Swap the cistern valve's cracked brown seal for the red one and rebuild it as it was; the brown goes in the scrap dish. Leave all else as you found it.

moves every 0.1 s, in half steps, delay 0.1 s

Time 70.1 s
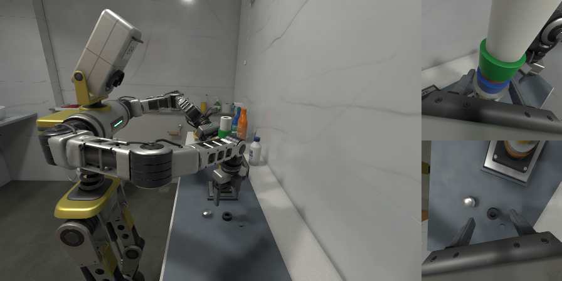C520 R521610405493599512587500550076e475549347 L522567438564550442433501426071e457539536

R483490527516530508500 L500402500
R485490527518532509500 L501414502
R487490528519532507500 L508432516500498500500
R487488528519530505500 L517446537500496500500
R487488528517530504500 L532470570500492500500
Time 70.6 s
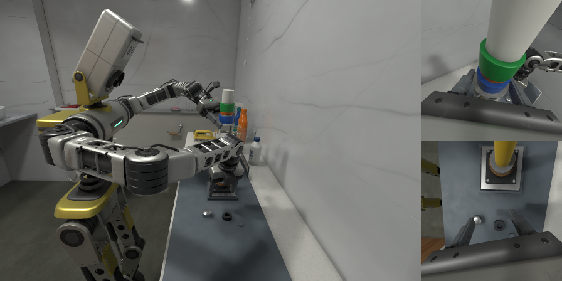C520 R517607411492596528597500525076e472550342 L523547441565551443434501425071e454529536

R486488530518530502500e487500478 L541492591498490500500
R487490528520530501500e485498476 L544524598498488500500
R489490526520530501500 L540548588500486500500
R489488526518530500500 L529578565502484500500
R491486527519530499500 L520594544500484500500e489536518
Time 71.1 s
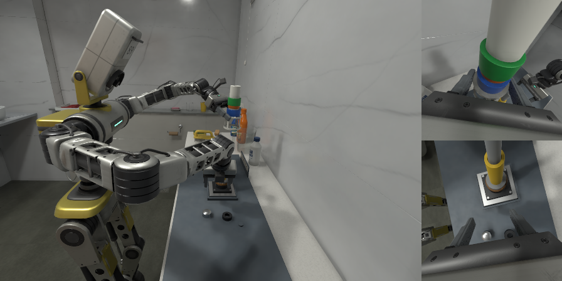C520 R514603420503588547600500494076e469550336 L534554465571550451443500418071e447537545

R489488526519532497500 L513606530500486500500e492536515
R490488524519532497500 L511606523500486498500e500542506
R492488525517530496500 L507608520500486500500e500550506
R492488525518530494500 L507610520500486500500e503556503
R492488523518530492500e494496492 L509608521500486500500e504560499
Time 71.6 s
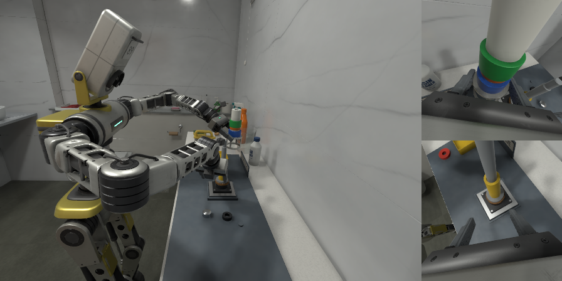C520 R511600426521579558594500466076e465550331 L537583471577550461454500411071e447549547

R495490521518530492500e494502490 L509606521500486500500e506562493
R501496519516530494500 L508604516500488500500e501562494
R508504516514528493500 L505598512500492498500e502556490
R513508516512526493500 L502580507e500550490
R515510514513524491500 L500558502e498538493
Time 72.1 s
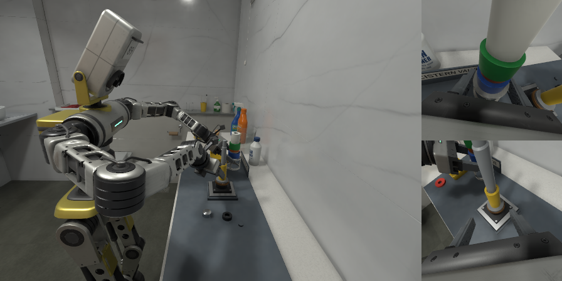C520 R512600431542568560582500443076e465553331 L539609475580550467462500407071e447564545

R516508510513522491500 L500538500
R515506508510518492500 L500526500
R507504504 L500514500
R501502502502504499500
hold
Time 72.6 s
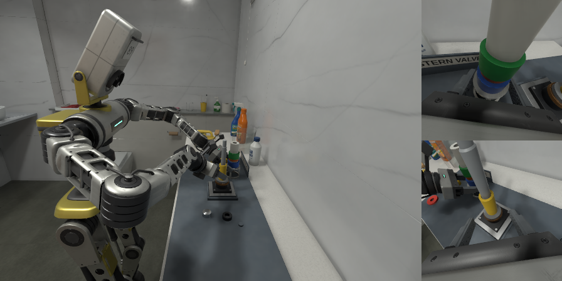C520 R514601433553561559574500433076e465560332 L539615475581549467462501407071e447569544

hold
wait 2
R502500499
hold
hold
R500500500
